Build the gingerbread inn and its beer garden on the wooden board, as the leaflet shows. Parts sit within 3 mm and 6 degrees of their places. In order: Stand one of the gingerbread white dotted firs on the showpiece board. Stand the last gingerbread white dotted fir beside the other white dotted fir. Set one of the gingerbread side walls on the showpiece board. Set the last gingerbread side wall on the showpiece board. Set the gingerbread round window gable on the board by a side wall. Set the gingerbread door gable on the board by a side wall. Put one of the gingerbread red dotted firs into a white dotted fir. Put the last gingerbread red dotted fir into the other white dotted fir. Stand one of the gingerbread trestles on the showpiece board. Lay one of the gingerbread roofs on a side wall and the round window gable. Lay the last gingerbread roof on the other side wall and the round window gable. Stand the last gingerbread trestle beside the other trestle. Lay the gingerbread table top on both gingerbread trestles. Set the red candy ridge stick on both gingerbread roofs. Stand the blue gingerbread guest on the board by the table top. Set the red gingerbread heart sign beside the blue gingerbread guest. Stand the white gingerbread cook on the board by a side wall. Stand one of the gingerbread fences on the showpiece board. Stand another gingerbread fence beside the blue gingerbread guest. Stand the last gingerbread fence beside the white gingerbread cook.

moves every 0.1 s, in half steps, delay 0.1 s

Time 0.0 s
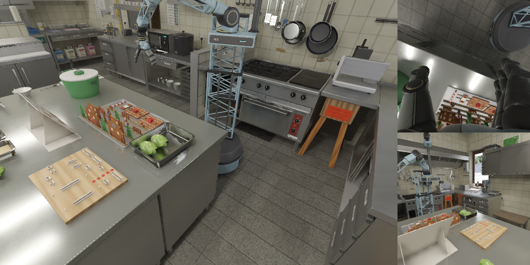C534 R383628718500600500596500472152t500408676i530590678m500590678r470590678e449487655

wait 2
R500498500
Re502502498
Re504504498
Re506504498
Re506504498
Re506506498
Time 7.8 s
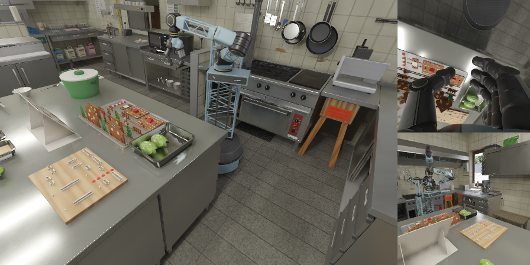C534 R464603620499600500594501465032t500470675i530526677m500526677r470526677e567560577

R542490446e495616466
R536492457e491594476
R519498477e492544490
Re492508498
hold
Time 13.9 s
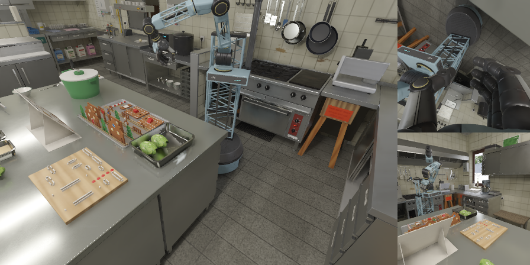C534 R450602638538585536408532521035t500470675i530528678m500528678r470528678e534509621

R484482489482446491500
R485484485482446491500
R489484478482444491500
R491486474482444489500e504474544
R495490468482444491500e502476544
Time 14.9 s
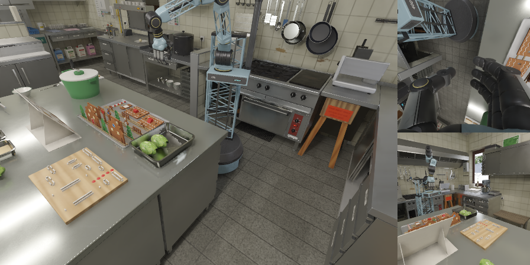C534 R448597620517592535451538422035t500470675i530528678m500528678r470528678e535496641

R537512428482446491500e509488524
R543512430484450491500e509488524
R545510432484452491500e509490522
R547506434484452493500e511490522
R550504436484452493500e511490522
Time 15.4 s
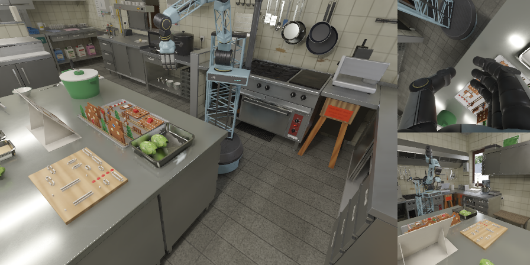C534 R459601601510596527498528404035t500470675i530528678m500528678r470528678e538493647

R550502440486454495500e509490520
R550500444486456495500e509490520
R552498448488458494500e509492520
R552498450488460496500e509494518
R550496452488462496500e511492518
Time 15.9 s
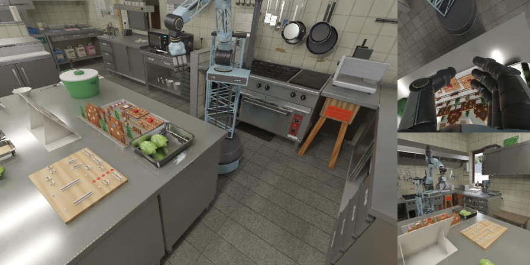C534 R473601585505598519540515410035t500470675i530528678m500528678r470528678e541491652

R550494456488462496500e511492518
R548494460490464496500e509494516
R547494462490468498500e509494516
R545492464490470498500e509494516
R545492470492470498500e509494514
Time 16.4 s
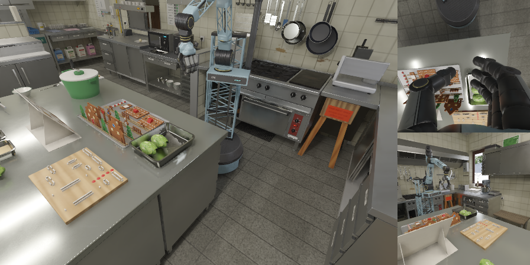C534 R486600573502599511569506428035t500470675i530528678m500528678r470528678e543489656

R541492472492472498500e506496512
R539492474492476498500e506496512
R537492477494478500500e506496512
R533494479494478500500
R529494481494480500500
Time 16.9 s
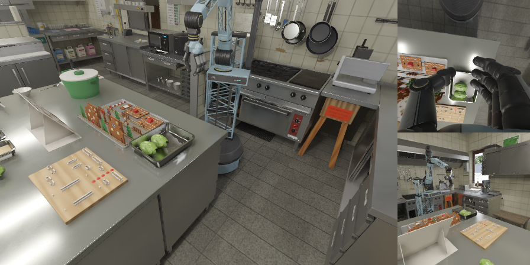C534 R497597566500600505584502446035t500470675i530528678m500528678r470528678e545488660

R527494485496484500500
R526494489496486500500
R520496489496488500500
R514498491496492500500
R510498494498494500500
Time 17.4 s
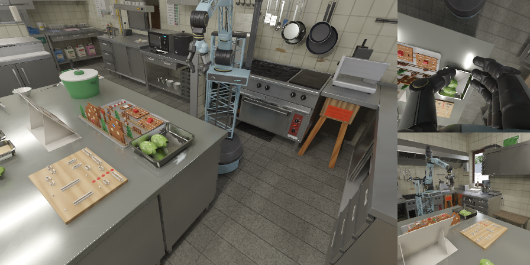C534 R504596562500600501591501459035t500470675i530528678m500528678r470528678e547487661

R508498498500494500500
R506498500
hold
R500500500
hold
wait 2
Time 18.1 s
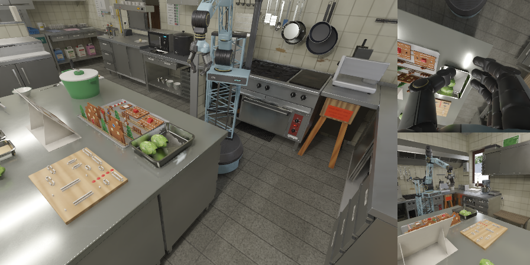C534 R505596561500600500592501462035t500470675i530528678m500528678r470528678e547487662

B501500504
B503500511
B504500518
B506500524
R502500500 B507500531
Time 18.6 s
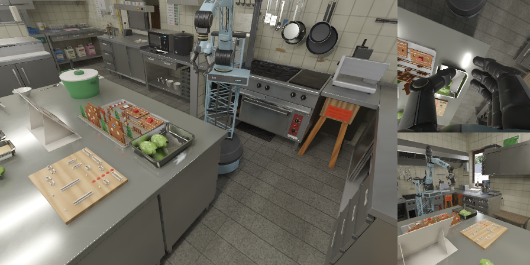C534 R510596558500600500594500465035t500470675i530528678m500528678r470528678e548487660

R502500498 B509500538
B510500544
B512501550
B513501556
R502500500 B514501560
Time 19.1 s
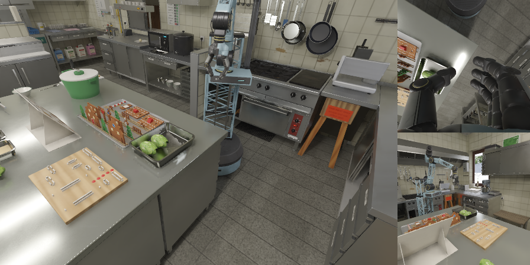C534 R535596546500600500598500481035t500470675i530528678m500528678r470528678e555487653

R502500500 B515501564
B517501568
B518501571
B518501574
B518501576
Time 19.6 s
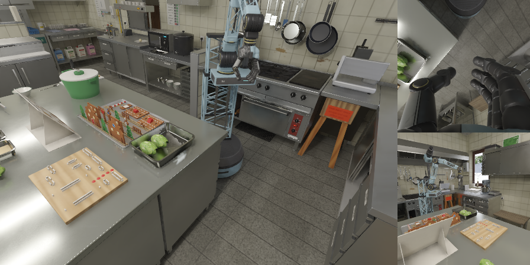C534 R575596535499600500600501506035t500470675i530528678m500528678r470528678e567487644

B518501578
B519502579
B519502579
B519502577
R500498502500500498500 B518502576
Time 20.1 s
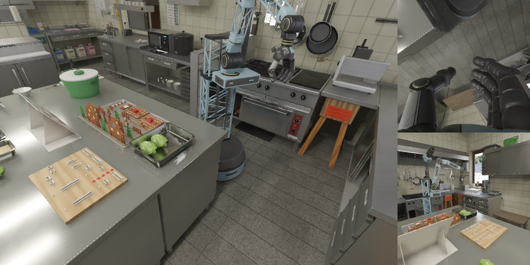C534 R624596536499600500593501536035t500470675i530528678m500528678r470528678e584487638

B518502575
R500500500 B517502573
B517501569
B516501566
B515501563
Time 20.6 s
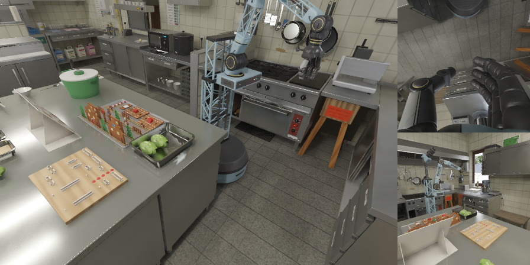C534 R668596549500600500580500560035t500470675i530528678m500528678r470528678e601487636

B514501559
B513501553
B511501548
R498500500 B510501542
B508501536
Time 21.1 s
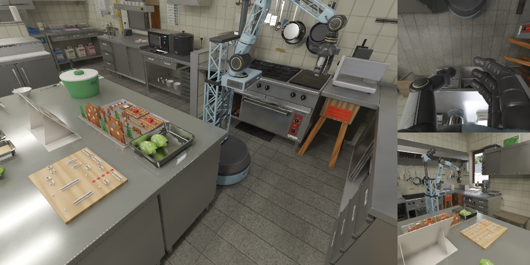C534 R697596567500600500566500575035t500470675i530528678m500528678r470528678e614487639

R498500498 B507501529
B505501523
B504501516
R498500498 B502501509
hold
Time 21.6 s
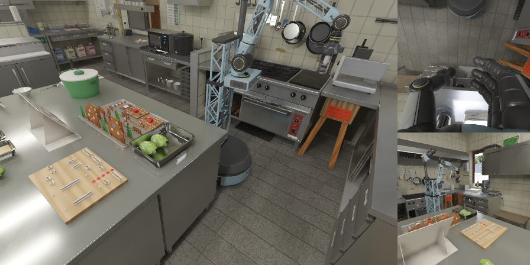C534 R708596577500600500559500581035t500470675i530528678m500528678r470528678e620487641

B503501498
B507501494
B511501489
B514500484
B518500479
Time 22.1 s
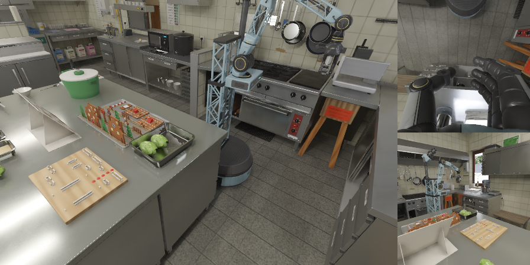C534 R710596573500600500560500580035t500470675i530528678m500528678r470528678e622487639

R500500498 B522500476
B526500473
R500500498 B530499468
B534499464
B537499462
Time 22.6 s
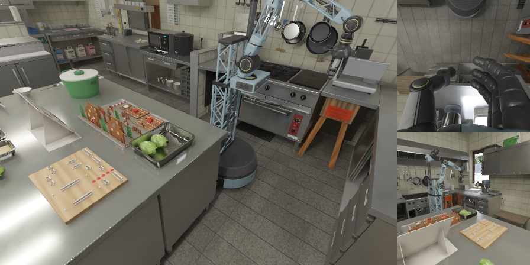C534 R712596554500600500567500575035t500470675i530528678m500528678r470528678e631487629

B540498459
B543498455
B547498454
B550497451
B553497449
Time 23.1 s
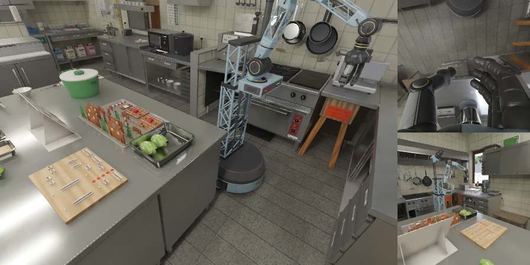C534 R714596523500600500577500564035t500470675i530528678m500528678r470528678e643487610

R498500498 B555497448
B558496446
B561496444
B563496444
B564495442
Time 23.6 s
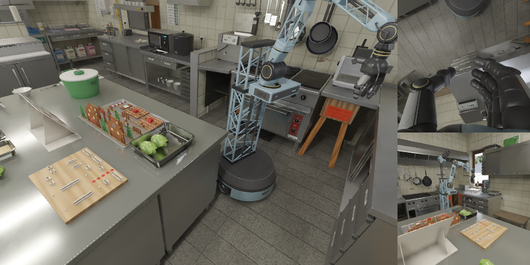C534 R707596481500600500588500547035t500470675i530528678m500528678r470528678e656487581

R498500500 B566495441
B569495442
B571495440
B571495438
B572495437
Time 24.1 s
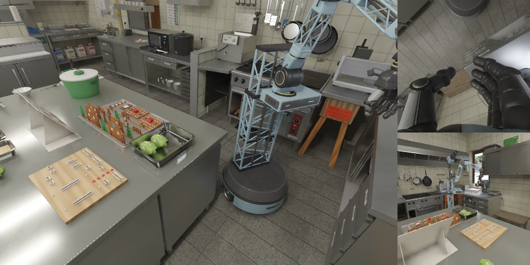C534 R689596434500600500597500525035t500470675i530528678m500528678r470528678e663487544

B574495437
B575495436
B575495434
B575495433
B575495433
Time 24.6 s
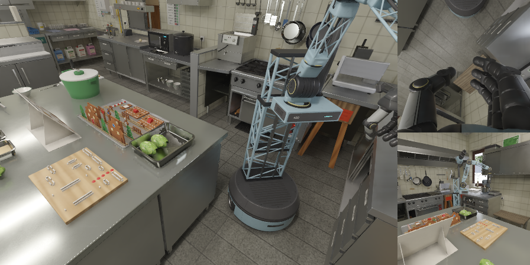C534 R659596389500600500600500499035t500470675i530528678m500528678r470528678e661487502

R498500500 B575495433
B575495434
B575495434
B575495434
B574495435
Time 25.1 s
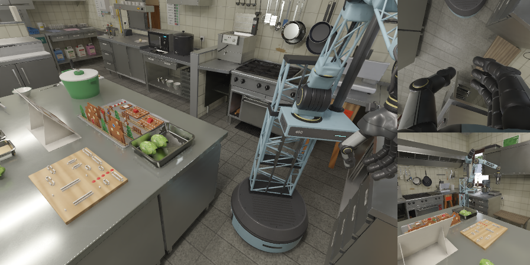C534 R617596353500600500596500474035t500470675i530528678m500528678r470528678e648487462

B573495436
B571495438
B570495439
B568495441
B567496444
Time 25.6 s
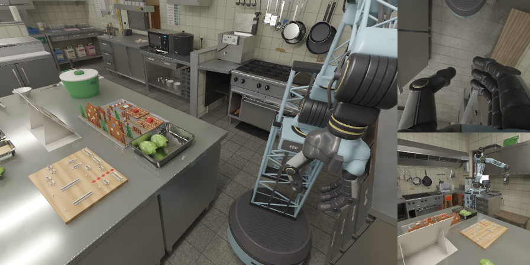C534 R569596330500600500587500450035t500470675i530528678m500528678r470528678e626487427

B565496447
B563496447
B561497449
B558497452
B555497453
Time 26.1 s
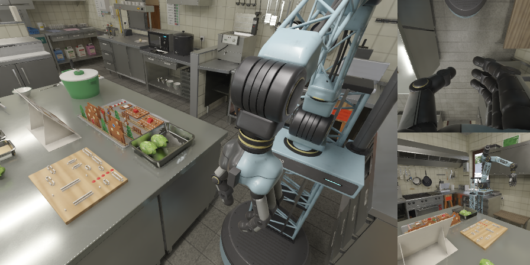C534 R523596320500600500574500433035t500470675i530528678m500528678r470528678e600487402

B553498457
R500498500 B550498460
R502500498 B547498461
B544498464
B541499467
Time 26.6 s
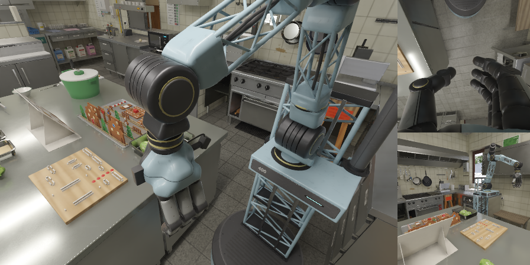C534 R486596319500600500561500421035t500470675i530528678m500528678r470528678e575487386

B538499470
R502498500 B534499472
B531499475
B527500479
B523500482
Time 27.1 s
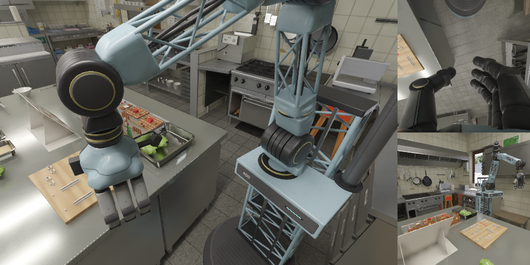C534 R460596322500600500551500414035t500470675i530528678m500528678r470528678e556487378

R504500498 B520500484
B516500486
R500500500 B512500489
B508500491
B505500494
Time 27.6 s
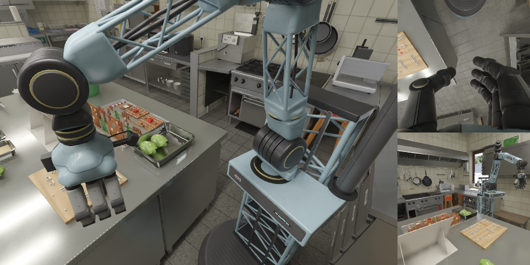C534 R449596324500600500547500411035t500470675i530528678m500528678r470528678e546487374

B502500495
B502500491
B504500482
B507500474
B509500466
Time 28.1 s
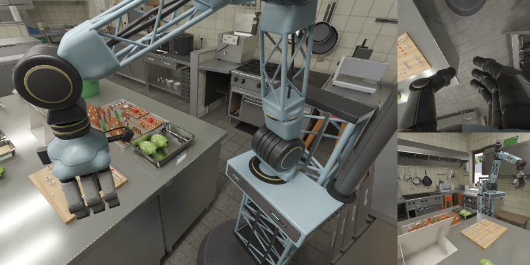C534 R445596328500600500543500410035t500470675i530528678m500528678r470528678e544487374

R500500502 B511500459
B513500451
R498500502 B515499445
B517499439
R498500502 B518499435
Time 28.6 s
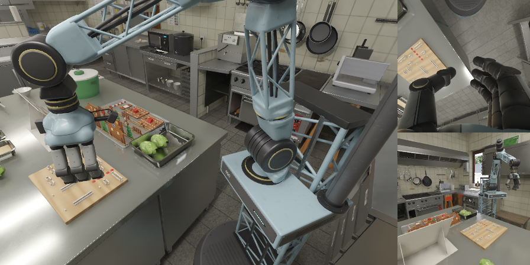C534 R428596353500600500526500403035t500470675i530528678m500528678r470528678e535487379

B519499431
B520499427
B521499425
B521499424
B521498424
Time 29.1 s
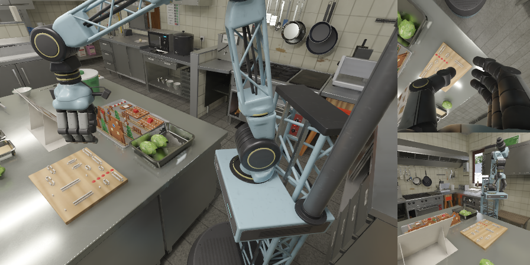C534 R412596393500600500499500400035t500470675i530528678m500528678r470528678e522487389

B520498425
B519499429
B519499432
B518499435
B516499441
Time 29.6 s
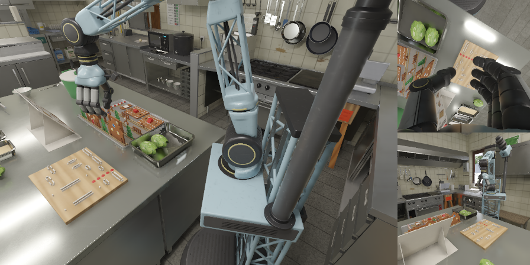C534 R407596436500600500471500404035t500470675i530528678m500528678r470528678e512487403

B514499448
R502498498 B512499455
R500500498 B510499462
B508499471
B505499480
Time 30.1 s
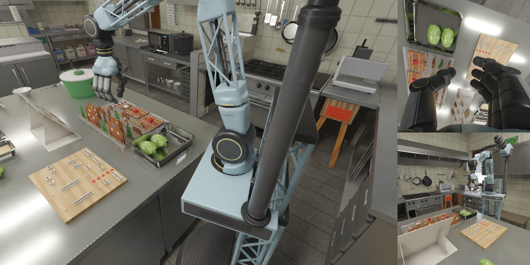C534 R410596463500600500455500411035t500470675i530528678m500528678r470528678e508487413

B503499488
R500498496
B500499498
B500499497
B501499495
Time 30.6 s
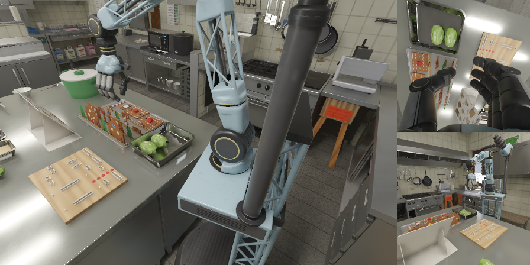C534 R411596468500600500453500412035t500470675i530528678m500528678r470528678e507487415

B502499494
B502499493
B502499492
B503499490
B503499489
